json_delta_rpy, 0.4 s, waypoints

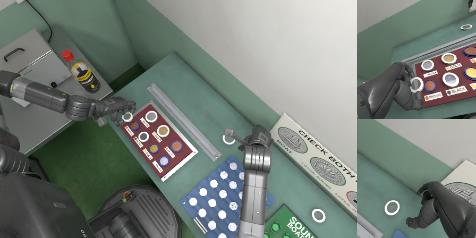R 644 -112 82, -4 24 -97, 99 16 0, 48, tips 15 4 124, 15 90 124, 6 43 74, -10 40 66, -21 39 59. L 364 275 50, 4 -24 -97, -99 -16 0, 24, tips 16 -20 106, 16 -74 108, 6 -43 68, -10 -41 60, -22 -40 54. Base. Camera 337 -203 911, 19 35 -92, 76 -64 -9

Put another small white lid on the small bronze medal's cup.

{"right": {"position": {"x": 0.5, "y": -0.1, "z": -0.2}, "thumb": {"thumb_x": -0.1, "thumb_y": -0.1, "thumb_z": -0.5}, "index": {"index_x": 0.0, "index_y": -0.1, "index_z": 0.0}, "middle": {"middle_x": 0.0, "middle_y": 0.0, "middle_z": -0.6}, "ring": {"ring_x": 0.0, "ring_y": -0.1, "ring_z": 0.0}, "little": {"little_x": 0.3, "little_y": 0.0, "little_z": -0.1}}, "left": {"position": {"x": 3.0, "y": -33.8, "z": -15.5}, "rotation": {"roll": -0.1, "pitch": 0.0, "yaw": 0.0}, "grip": 0.22, "thumb": {"thumb_x": 0.0, "thumb_y": -1.7, "thumb_z": -0.7}, "index": {"index_x": 0.1, "index_y": 2.7, "index_z": -0.6}, "middle": {"middle_x": 0.0, "middle_y": 0.0, "middle_z": -0.1}, "ring": {"ring_x": -0.1, "ring_y": -0.1, "ring_z": 0.2}, "little": {"little_x": 0.5, "little_y": 0.8, "little_z": 0.6}}}
